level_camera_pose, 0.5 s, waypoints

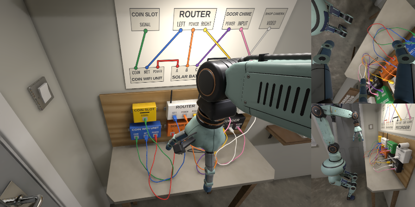R 118 358 253, -2 100 7, -12 -7 99, 142, tips 0 -82 147, 72 41 146, -71 41 147. Base. Head -8 34. Camera 1428, 0 56 83, 100 0 0
R529590313498600507488493599142t500500500i500500500m500500500 B500500500 E500500

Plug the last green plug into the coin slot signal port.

R560589315499600507488493599142
